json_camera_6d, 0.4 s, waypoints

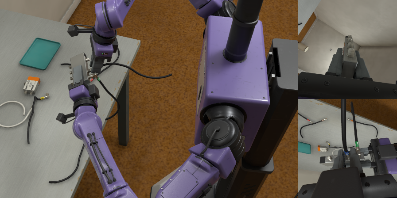R -166 -101 1244, -28 61 74, 23 79 -57, 15. L -215 -82 1263, -19 -77 61, -35 -53 -78, 24. Camera 2049, 4 -63 -78
{"right": {"position": [-0.166, -0.101, 1.244], "rotation": [0.932, -0.011, 0.361, 0.229, 0.792, -0.566], "gripper": 0.015}, "left": {"position": [-0.215, -0.082, 1.263], "rotation": [-0.918, 0.361, 0.163, -0.345, -0.528, -0.776], "gripper": 0.024}}

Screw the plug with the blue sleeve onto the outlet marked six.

{"right": {"position": [-0.169, -0.094, 1.250], "rotation": [0.921, -0.047, 0.386, 0.250, 0.832, -0.495], "gripper": 0.015}, "left": {"position": [-0.215, -0.082, 1.262], "rotation": [-0.918, 0.362, 0.164, -0.346, -0.526, -0.777], "gripper": 0.000}}
